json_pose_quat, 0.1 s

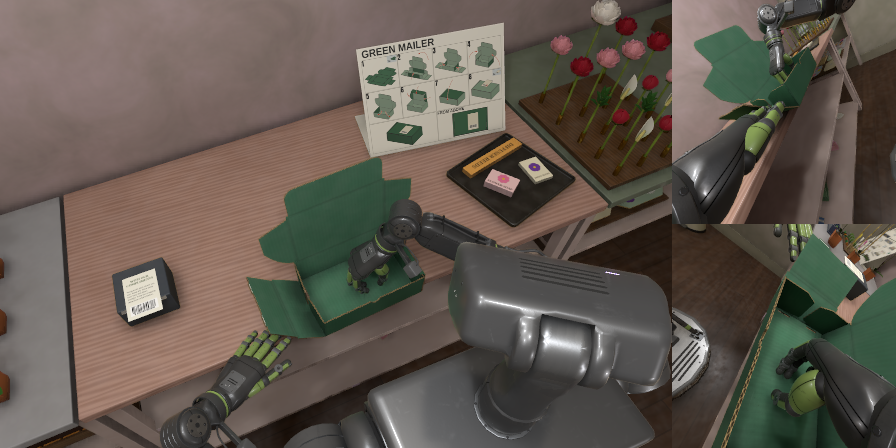R 432 -14 840, -1 -17 -99, 13 98 -17, 23, tips 15 28 124, 23 65 125, 6 66 125, -10 40 66, -22 39 59. L 304 285 842, 19 -25 -95, -61 73 -31, 29, tips 56 -104 75, 27 -142 99, 4 -153 102, -17 -145 97, -40 -123 85. Base. Camera -68 207 1806, 58 -17 -80, -35 -93 -6
{"right": {"position": [0.432, -0.014, 0.840], "rotation": [0.001, -0.067, -0.994, 0.083], "gripper": 0.023, "thumb": [0.015, 0.028, 0.124], "index": [0.023, 0.065, 0.125], "middle": [0.006, 0.066, 0.125], "ring": [-0.010, 0.040, 0.066], "little": [-0.022, 0.039, 0.059]}, "left": {"position": [0.304, 0.285, 0.842], "rotation": [0.050, -0.337, 0.928, -0.152], "gripper": 0.029, "thumb": [0.056, -0.104, 0.075], "index": [0.027, -0.142, 0.099], "middle": [0.004, -0.153, 0.102], "ring": [-0.017, -0.145, 0.097], "little": [-0.040, -0.123, 0.085]}, "base": [0.000, 0.000, 0.000]}

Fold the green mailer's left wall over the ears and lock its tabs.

{"right": {"position": [0.430, -0.019, 0.826], "rotation": [0.007, -0.069, -0.993, 0.098], "gripper": 0.031, "index": [0.025, 0.079, 0.127], "middle": [0.006, 0.068, 0.127], "ring": [-0.010, 0.041, 0.066], "little": [-0.021, 0.039, 0.059]}, "left": {"position": [0.312, 0.269, 0.877], "rotation": [0.027, -0.299, 0.948, -0.108], "thumb": [0.055, -0.104, 0.075], "index": [0.027, -0.143, 0.097]}}
